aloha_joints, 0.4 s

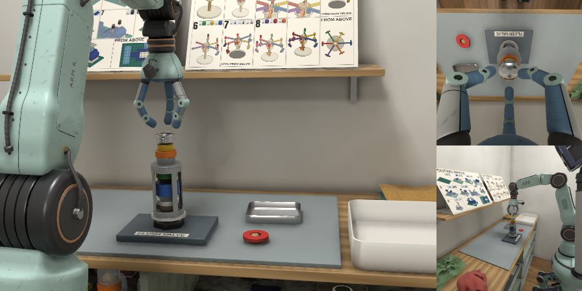R joints 0 4 90 0 75 -66, 439 3 267, 0 0 -100, 40 92 1, 41, tips 0 -34 145, 22 13 144, -22 13 144. Torso joints 171. Base. Camera -663 -463 450, 94 29 -20, 29 -96 -3
[-0.004, 0.067, 1.568, 0.004, 1.312, -1.154, 0.29, 0.000, -0.034, 0.145, 0.022, 0.013, 0.144, -0.022, 0.013, 0.144, 0.171, 0.000, 0.000, 0.000]

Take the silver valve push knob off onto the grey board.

[-0.002, 0.076, 1.641, 0.005, 1.231, -1.156, 0.41, 0.000, -0.037, 0.146, 0.032, 0.018, 0.146, -0.032, 0.018, 0.146, 0.171, 0.000, 0.000, 0.000]
